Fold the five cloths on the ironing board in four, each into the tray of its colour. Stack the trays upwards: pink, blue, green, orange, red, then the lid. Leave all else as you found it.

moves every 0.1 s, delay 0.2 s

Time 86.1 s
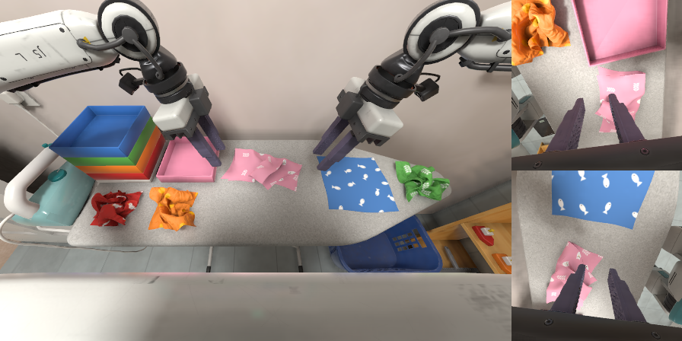C555 R541590316475597500501500400039e620515274 L478591319526597500501499600042e393532286 E500555

hold
hold
R494501501500506501500 L500501503500501499497
R488502501501511501500 L501502505500502499496
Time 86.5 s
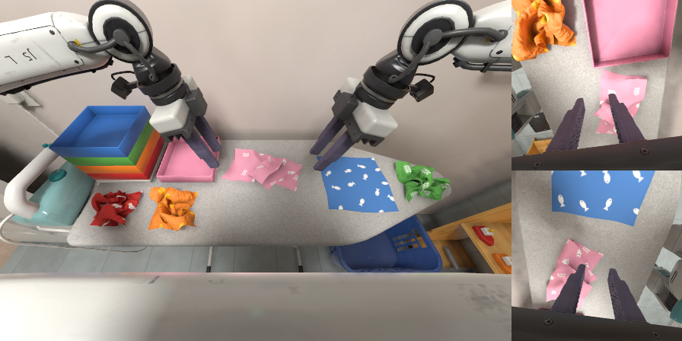C555 R541590316474597500501500400039e619515275 L478590319526597500499500600042e393532285 E500555

R485504500501513501500e493493504 L502504507500502499500
R484506500501515502496e492492504 L503505507500502499500
R484508501501516502500 L503508506500503498500
R484510501501517502495 L503510506500503498497
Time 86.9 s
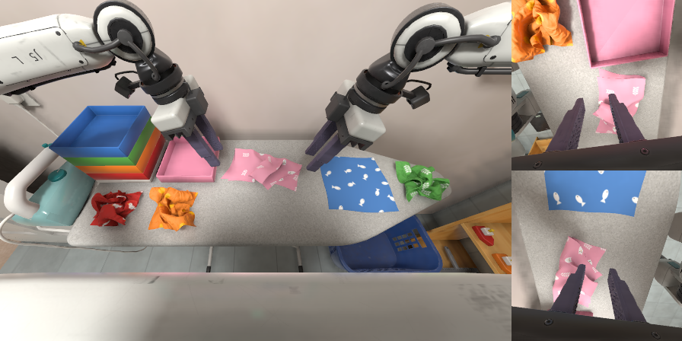C555 R536592317474596505484501401039e617512276 L478592321527596499501500600039e394533286 E500555

R483511501501517502500 L504512507501502498500
R484513501501518502500 L505514506501502498500
R485516501501518501500 L505516505500503498500
R485517501501518501496 L505517504500503498497
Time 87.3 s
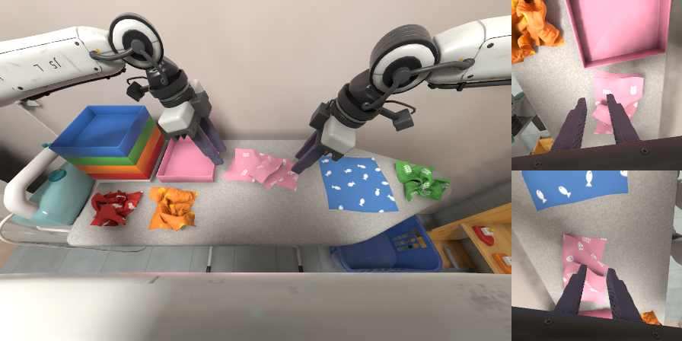C555 R528596317473595514460502409034e612510280 L480596324530595498505500600035e395537287 E500555

R486518501501519502500 L505518503500502498500
R487518502502519502500e478496514 L505518502500502499500
R488519502502518502500e475499515 L505518502500503499500
R488519501501515502500e478502514 L505519501500502498500
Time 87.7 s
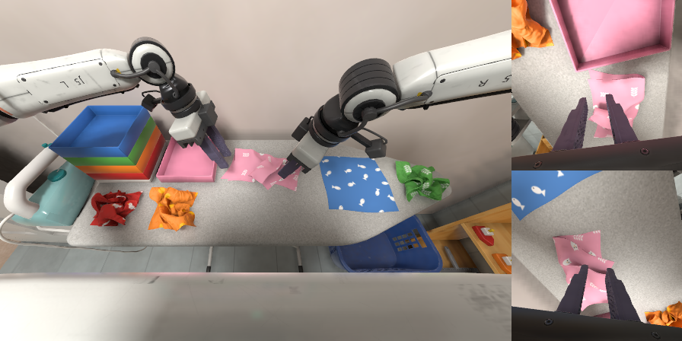C555 R522605318477595524433503426030e602509286 L483605325533594497510500600032e396541288 E500555

R489520501500509501500e482509514 L506520500
R490521502e485513513 L506522500500501500497
R492522503e488513511 L506522500
R493521503 L505521500
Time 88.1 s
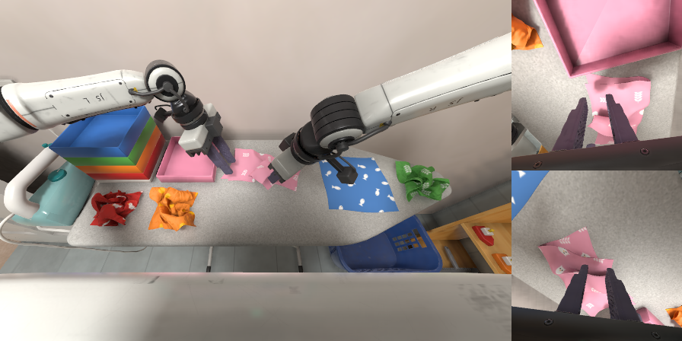C555 R517614318480594527423502436030e594512293 L485614326534594496512500599032e398545290 E500555

R496513502 L503513500
hold
R500500500500500500497
hold
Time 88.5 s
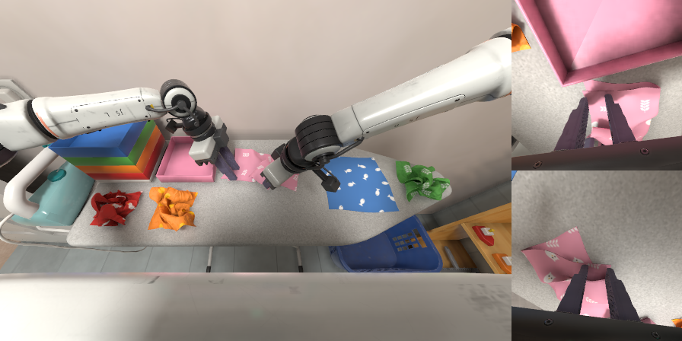C555 R515620319480594527423502436030e591515295 L487620326534594495513500599029e400548290 E500555

hold
R500500500500500500508
hold
hold
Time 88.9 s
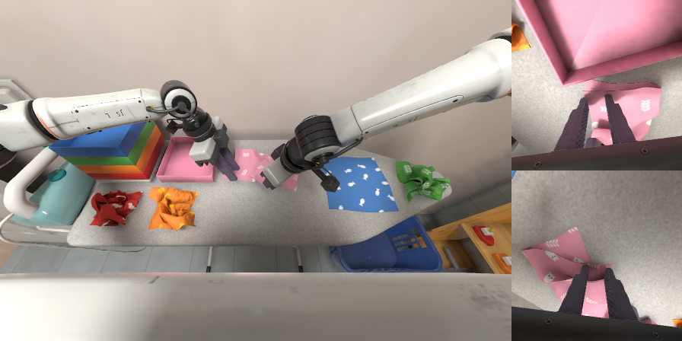C555 R515620319480594527423502436027e591515295 L486620326534594496513500599029e400548290 E500555

L500501504
R500501501 L501501508
hold
L500500502
L500500500
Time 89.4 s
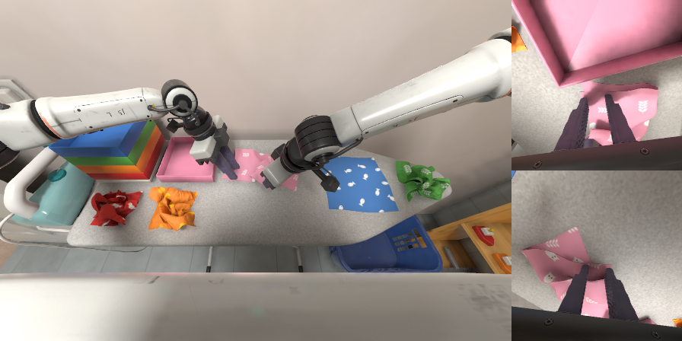C555 R515620320480594527423502436028e591515295 L487620328534594495513500599029e401548291 E500555

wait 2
L501501500
R500501500 L501502500
L501503500
R500501501 L501503500
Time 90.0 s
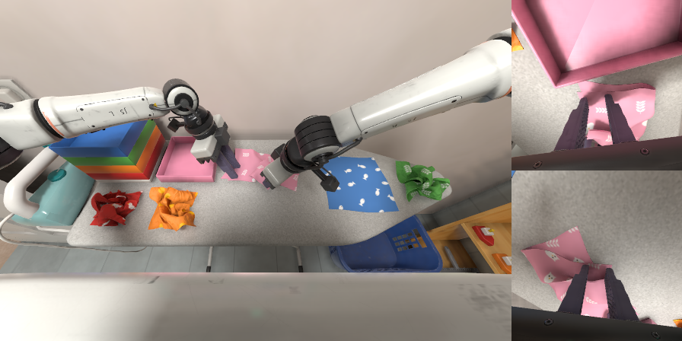C555 R515620320480594527423502436028e591516295 L487620328534594496513500599029e401548291 E500555

R500501501 L501503499
R500501500500500500490 L501503499500500500490
R500501500500500500490 L501503499500500500490
R500501500500500500490 L501503499500500500490
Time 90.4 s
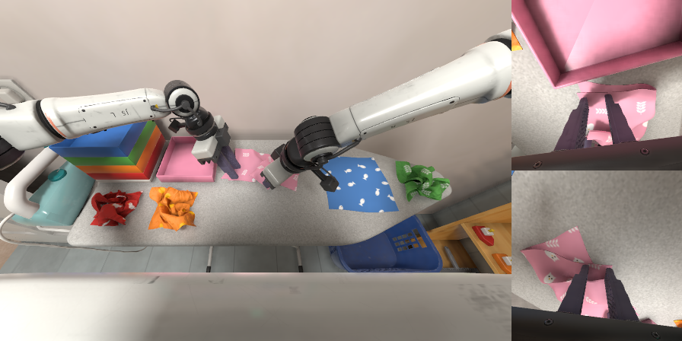C555 R515620320480594527423502436028e591516296 L487621328534594496513500599029e401549291 E500555

R500502501
R500501501500500500496 L500502500500500499490
hold
R499502501500500500496 L500503500500500500497
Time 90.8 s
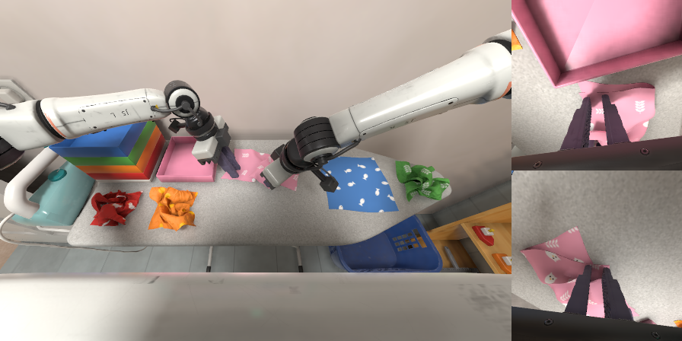C555 R515621320480594528423502436019e591516296 L487621328534594496513500599016e401549291 E500555

hold
R500502500500500501493 L500503500500500500493
R500502500500500501493 L500503500500500500493
R500502500500500500493 L500503501500500500495
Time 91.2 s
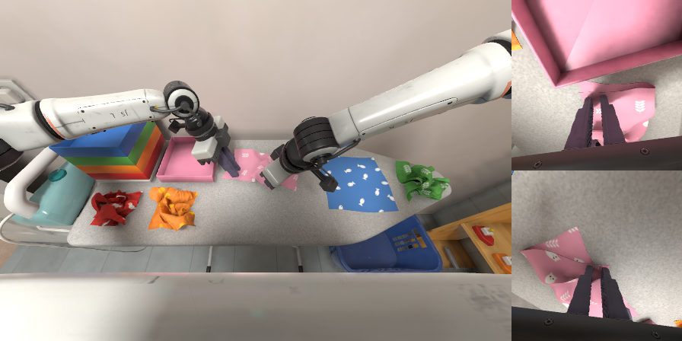C555 R515621320480594528423502436015e591516296 L487621328534594496513499599004e401549291 E500555

R499502500500500500495
hold
hold
hold
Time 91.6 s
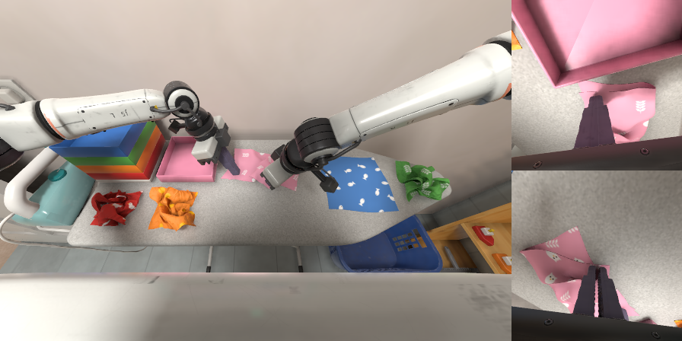C555 R514621320480594528423502436002e591516296 L487621328534594496513499599000e401549291 E500555

hold
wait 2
L500496502500499500517
L500493503499499501533
L504495505
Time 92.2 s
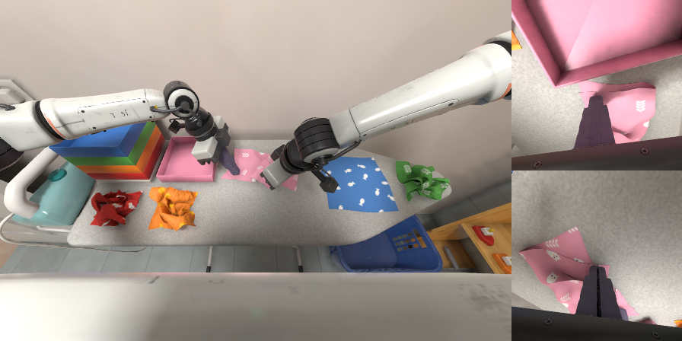C555 R514621320480594528423502436002e591516296 L487620328534594496512500599000e401548291 E500555

L509499506500500500538
L507502505
L503505502
L501504501
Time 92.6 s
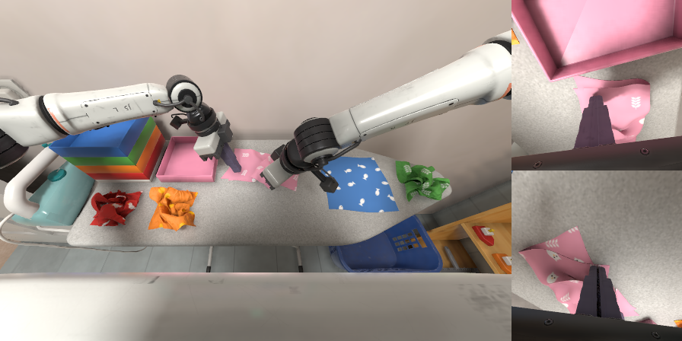C555 R514621320480594528423502436002e591516296 L490619330534594496512500599009e404548293 E500555

hold
hold
hold
hold
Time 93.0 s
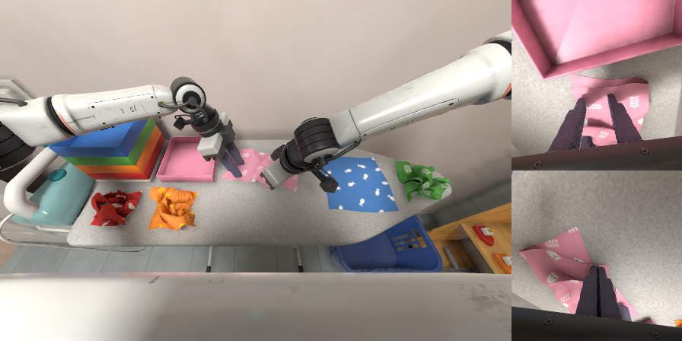C555 R514621320480594528423502436002e591516296 L490620330534594496512500599038e404549293 E500555

hold
L500501500
L500503500
L501504500
L501504500
L501504500
hold
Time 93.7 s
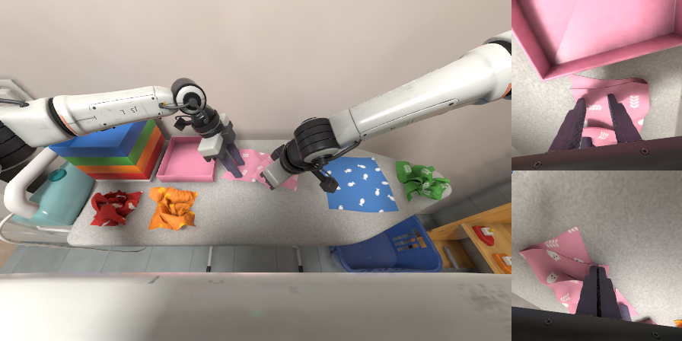C555 R514621320480594528423503436002e591516296 L490621330534594496512500599038e404549293 E500555

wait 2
L501504500500500500490
L501503500500500500490
L501503500500500500490
L501503500500500500490
hold
L500504500
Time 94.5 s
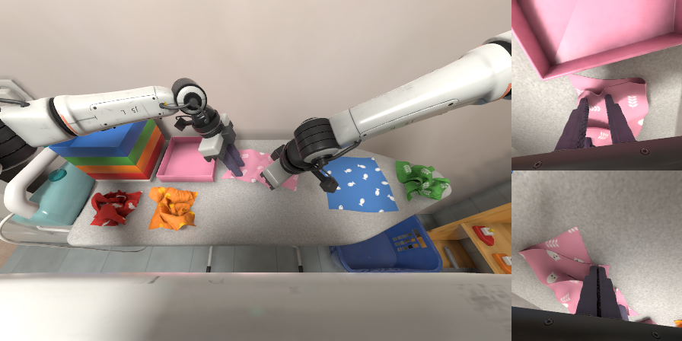C555 R514621320480594528423503436002e591516296 L490621330533594496511500599029e404549293 E500555

hold
hold
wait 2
L500503500499500500490
L500504500499500500490
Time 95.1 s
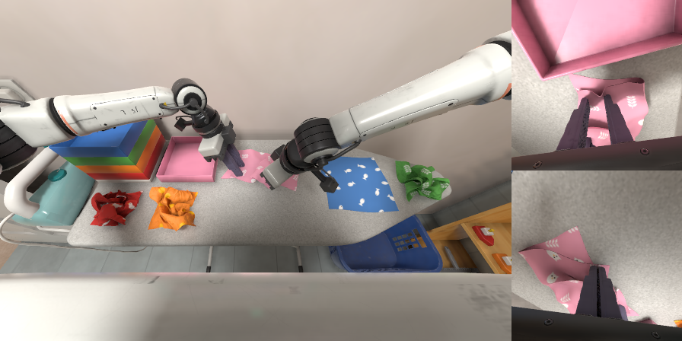C555 R514621320480594528423503436002e591516296 L490621330534594496511500599026e404549293 E500555

L500504500500500500495
hold
hold
hold
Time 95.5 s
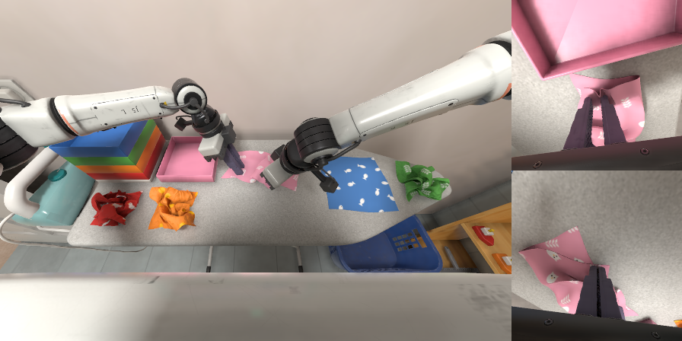C555 R514621320480594528423503436002e591516296 L491621330534594496512500599015e404549293 E500555

L500504500500500500493
L500504501500500500493
L500504501500500500494
L499504500500500500494
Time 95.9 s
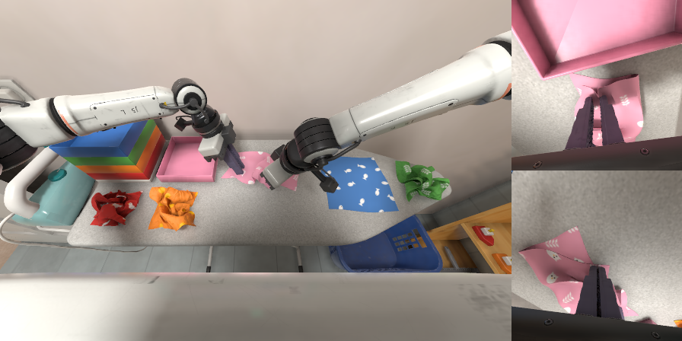C555 R514621320480594528423503436002e591516296 L491620330534594496512500599012e404549293 E500555

L499504500500500500495
L500505500500500501495
L499506500
hold
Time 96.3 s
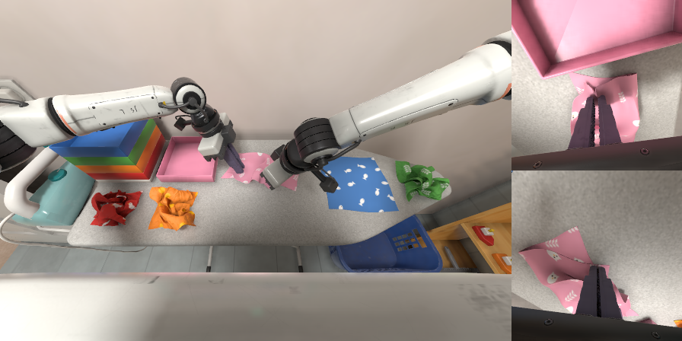C555 R514621320479594528423502436002e591516296 L491619330534594496512500599005e404549293 E500555

hold
hold
L496508500499500501490
R501496501 L496501500
R503486501 L497488501
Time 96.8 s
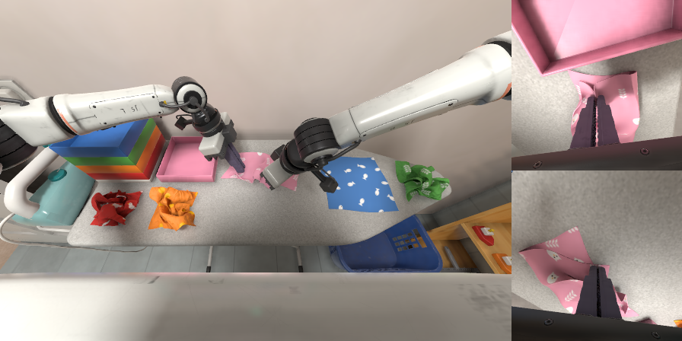C555 R514621320479594528423502436002e591516296 L491620330534594496512500599002e404549294 E500555

R504478501499497499500 L499477500501499501500
R506477499499492499500 L500475500501498501500
R507479500498487499500 L499479500500497502500
R508480501497483499500 L499482499500497503500
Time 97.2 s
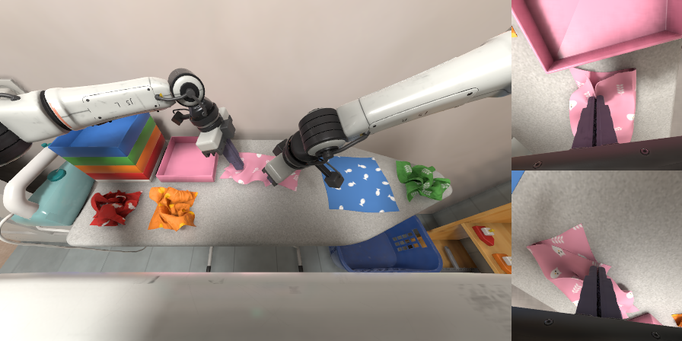C555 R516613320479594526427503432002e595512292 L490612330533594497510500599002e404545293 E500555

R509481502497482498500 L499483497500497503500
R510483501498481498500 L498484496500496503500
R510486502498481498500 L497486496500496502500
R511489503498482498500 L496490496499497502500
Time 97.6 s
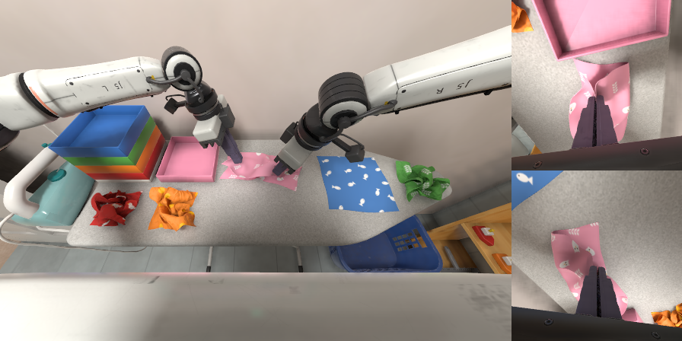C555 R520604320475596516447501415002e602510287 L490604329529596498505500600002e404540294 E500555

R511492504498483498500 L497493495499497502500
R510495504498485498500 L497496495500497503500
R508498503499489499500e502502499 L497498497
hold
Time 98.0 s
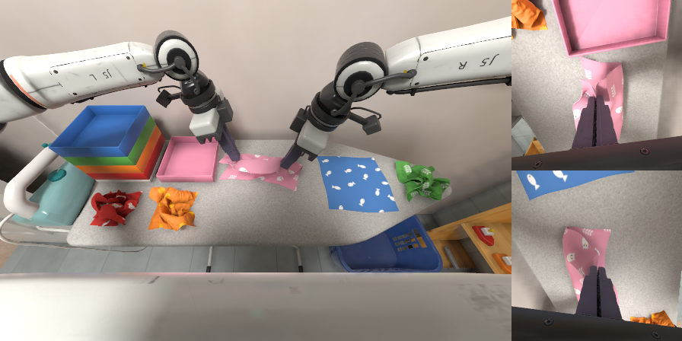C555 R525600322475597507470499405002e606513286 L488601327526597499500501600002e404538293 E500555

L500500499
hold
hold
hold
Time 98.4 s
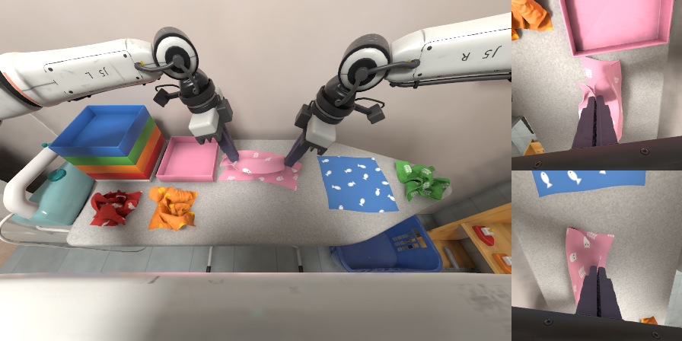C555 R526600322475597506474499403002e607513286 L488600326525597499500501600002e404537293 E500555

R501492506500496499500 L501492505
R501483513500493499500 L501483509
R501478516500491500500 L501478512
R501477517500490500500 L502476512
R502474517501490500500 L502474513501499500500
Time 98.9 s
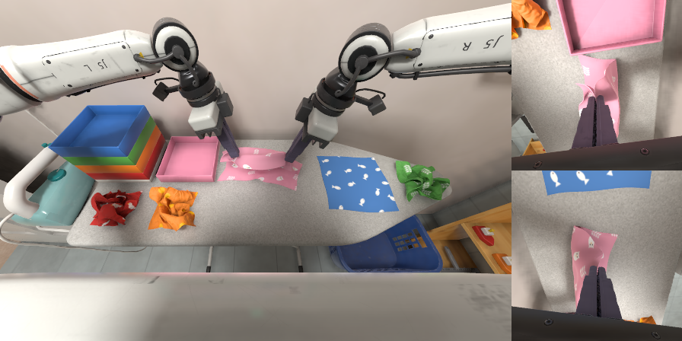C555 R526594327475597504482499402002e606512286 L489594330526597499500501600002e406535294 E500555

R502472517501490500500 L502473513
R502471516501491500500 L502471513
R502471516500493499500 L502470513
R502471515500496499500 L502470513e511483502
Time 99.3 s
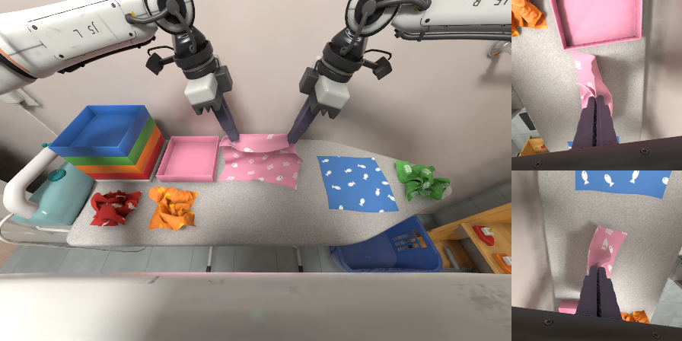C555 R527582334474597501497500400002e603511287 L489582335526597500499500600002e409529296 E500555

R502471514 L502470512e512483502
R503471513 L501472511e511485501
R503472512 L501473510
R502475511 L501474509
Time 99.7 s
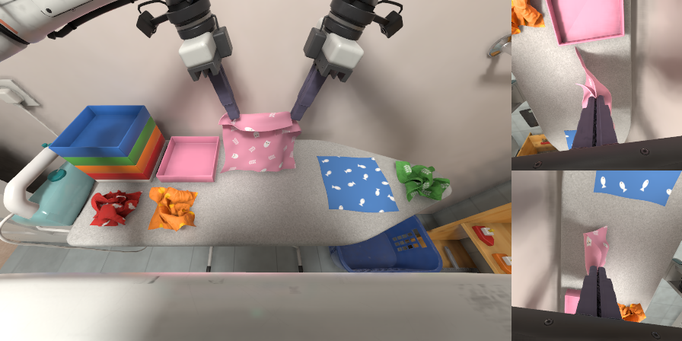C555 R528569340475597500501500400002e599508288 L490569341526597500499500600002e415523297 E500555

R502479509 L501478508
R501487505 L500488505
L500496501
hold
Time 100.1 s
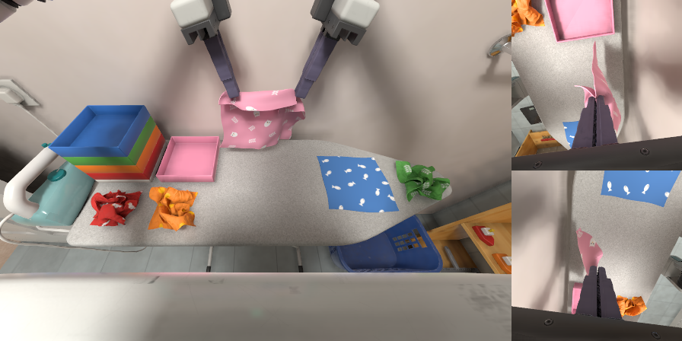C555 R529560344475597500501500400002e595505289 L491560344526597500499500600002e419518297 E500555

R501500500
hold
hold
hold
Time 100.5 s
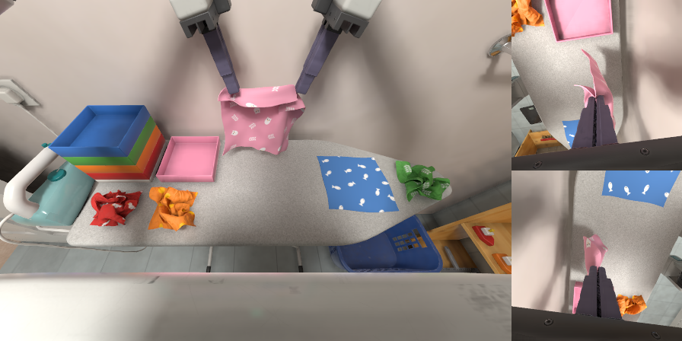C555 R529560344475597500500500400002e595505289 L491560344526597500499500600002e419518297 E500555

R501500501
hold
hold
hold
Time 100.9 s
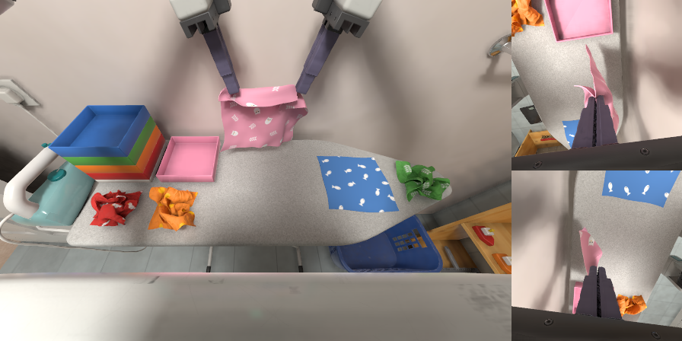C555 R529560344475597500500500400002e595505289 L491560344526597500499500600002e419518297 E500555

hold
hold
hold
hold
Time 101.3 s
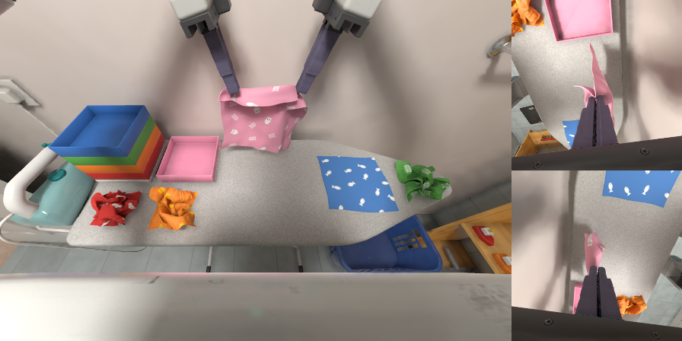C555 R529560344475597500500500400002e595505289 L491560344526597500499500600002e419518297 E500555

hold
hold
hold
hold
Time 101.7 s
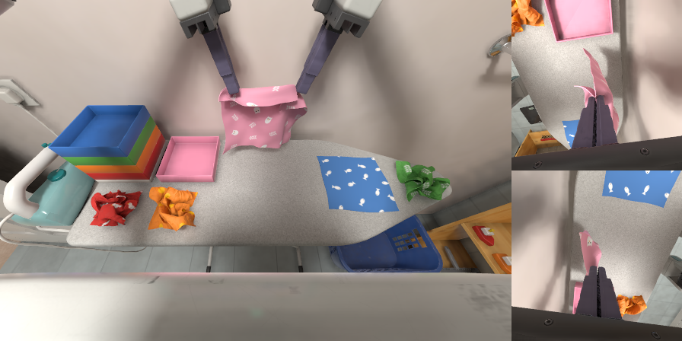C555 R529560344475597500500500400002e595505289 L491560344526597500499500600002e419518297 E500555

R500498488e507495493 L500498490
R500496477e514492488 L500496479
R500495471500500501500e517493486 L499495471
R501496469 L499496469
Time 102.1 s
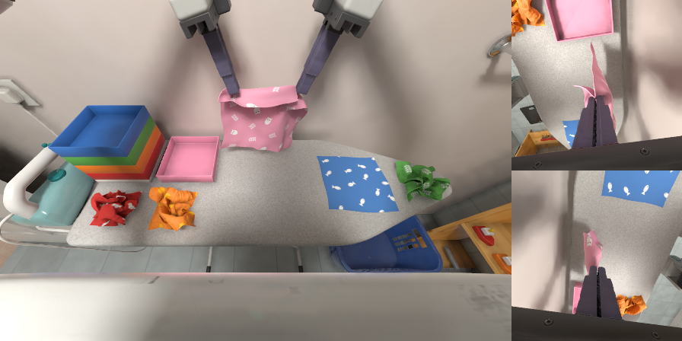C555 R529560341475597500500500400002e598503286 L491560341526597500499500600002e416518296 E500555

R501497467 L500497468499501500500
R500497466 L500497467
R500498464 L499498464
R501499463 L499499464
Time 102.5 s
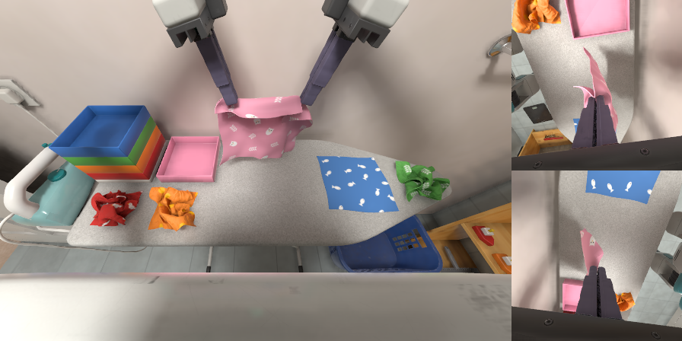C555 R529558325474597501500501400002e606502280 L491558325526597501500499600002e410517293 E500555

R501499463e514497484 L500500464
R500501464e513496484 L500501464
R500502464e512498486 L499502464
R500503465e512500487 L499504465
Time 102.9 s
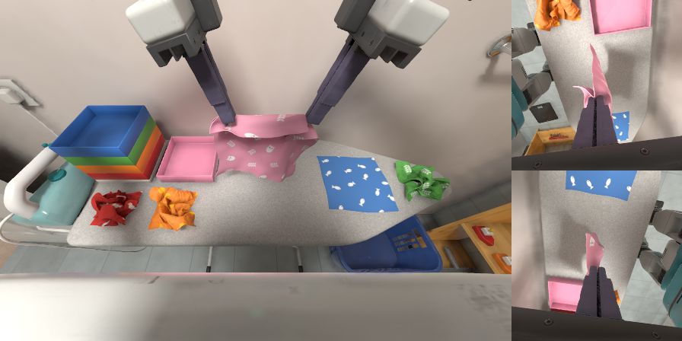C555 R529558309474597501500501400002e612500273 L491558309526597501500499600002e404516290 E500555

R500505467e510500488 L500505467
R501506469e509500489 L500505468
R501505472e509500490 L499506471
R500505475 L499506475
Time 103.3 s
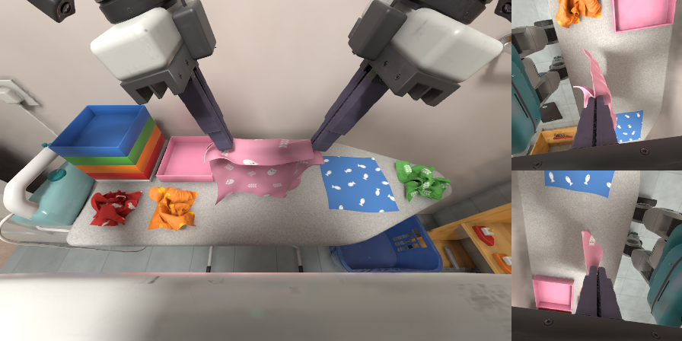C555 R529560296474597500500500400002e617500268 L491559296526597501500500600002e401515287 E500555

R500504485 L500504485
hold
hold
hold
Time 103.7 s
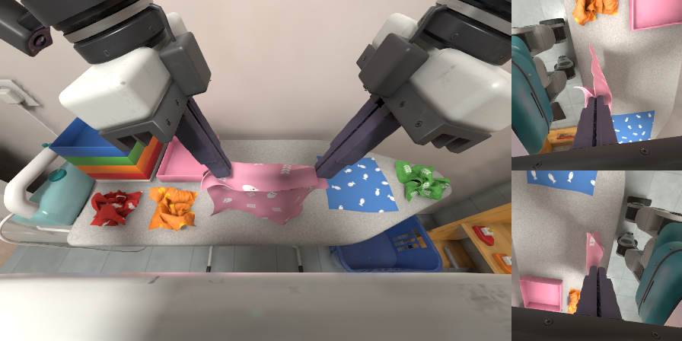C555 R529562288474597500500500400002e618500266 L491562288526597500500500600002e400515286 E500555

hold
hold
R500499500
hold
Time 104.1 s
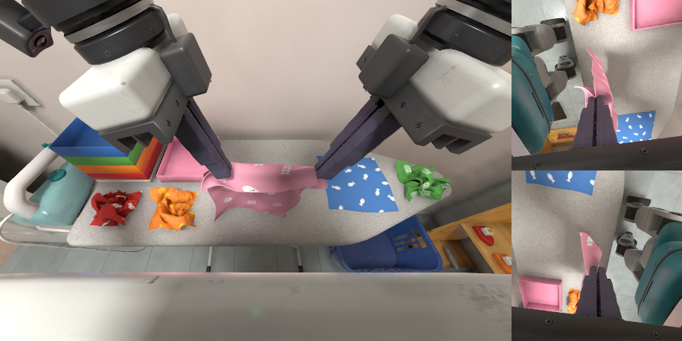C555 R529562288474597500500500400002e618500266 L491562288526597500500500600002e400515286 E500555

hold
hold
hold
R500507505 L500507505
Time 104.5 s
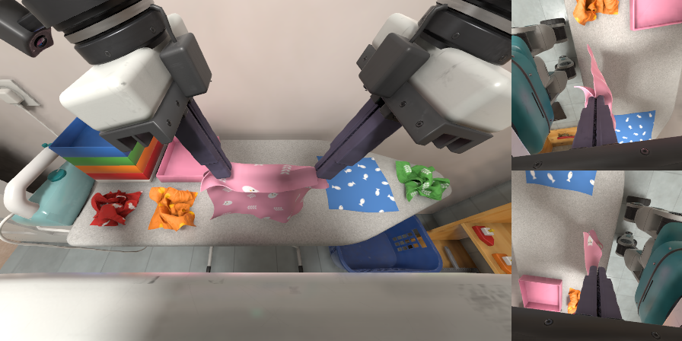C555 R529561288474597500500500400002e618500266 L491562288526597500500500600002e400515286 E500555

R500515511 L500515511
R500519515 L500519515
R500520516 L500519516e498509502
R500520517 L500520516e498509502
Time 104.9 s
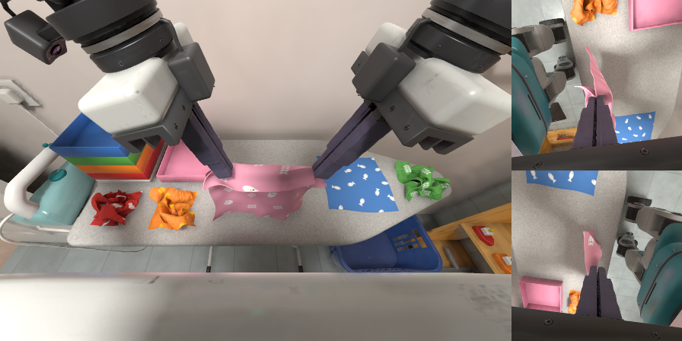C555 R529566291474597500500500400002e618502268 L491566291526597500500500600002e400518288 E500555

R500520519 L500520518e499511503
R500521521 L499521520e499512503
R500521521 L500521522
R500521522 L500521523
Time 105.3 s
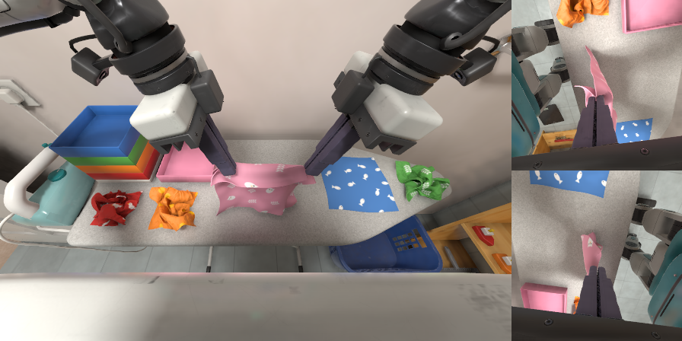C555 R529576300474597499500499400002e616506273 L491576299526597500500500600002e400523289 E500555

R500522523e496507510 L500522523
R500522523501500501500e494507510 L500522523
R500522524 L500523523
R500523523 L500523523
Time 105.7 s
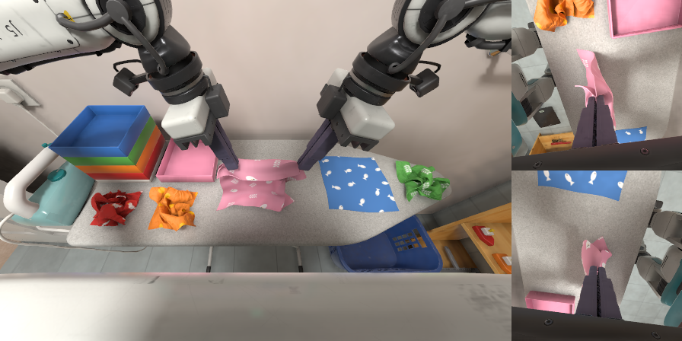C555 R529585310474597500501500400002e614510278 L491585310526597499500501600002e401528291 E500555

R500523523 L500523524
R500523523 L500523524
R500524523 L500524523
R499523523 L500524522
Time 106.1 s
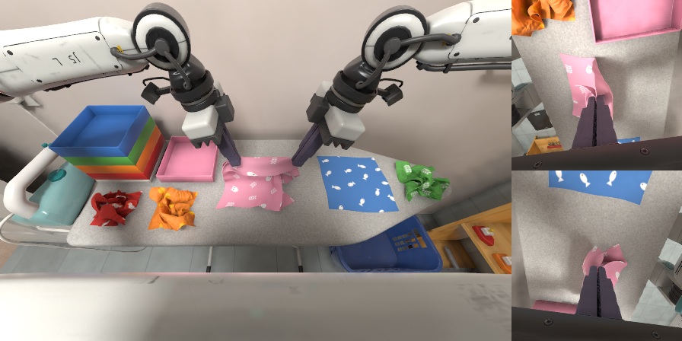C555 R529596320474596500500500400002e610515284 L491596320526597499500501600002e404534293 E500555

R500522523 L500522522
R500521522 L500521522
R500520522 L500520522
R500519522 L499519522
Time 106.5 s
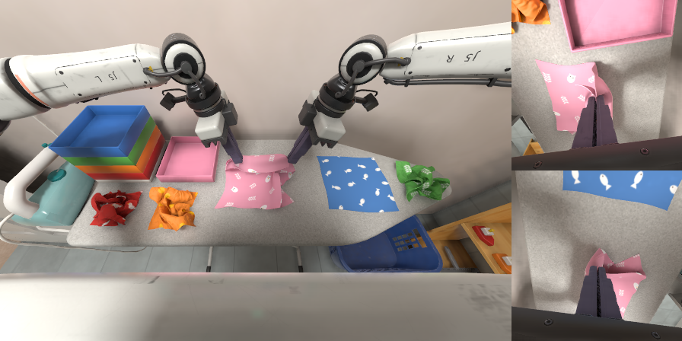C555 R529605329474596500500500400002e606521289 L491604328526597499500501600002e407539295 E500555

R500518521e488509510 L500518522
R500516521 L500517522
R500515521 L500515521
R500513520 L500513520
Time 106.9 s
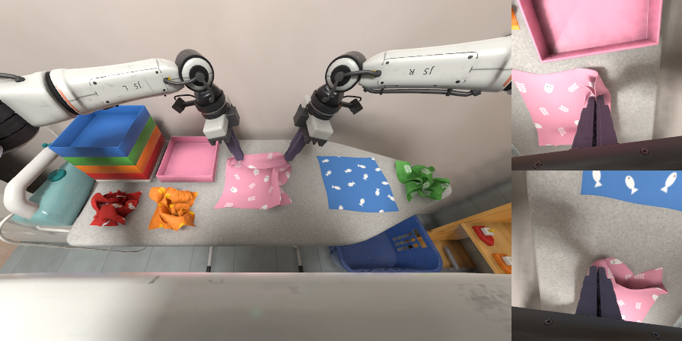C555 R529613338474596500501500400002e601526293 L491613338526597499500501600002e412544297 E500555

R500511518 L500511518
R500507511 L500507510
hold
hold
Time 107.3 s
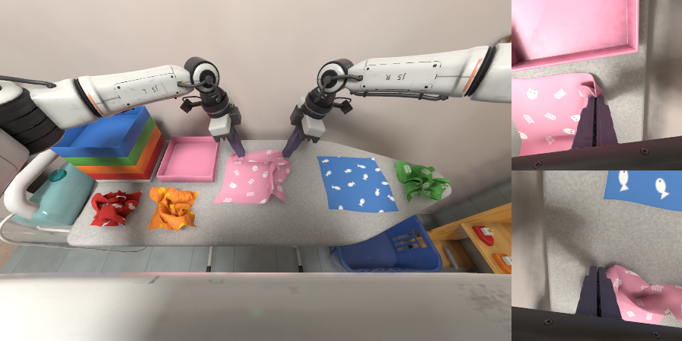C555 R528619346473596500501500400002e597530296 L491618346526597500500500600002e416546299 E500555

hold
hold
L500500500
hold
hold
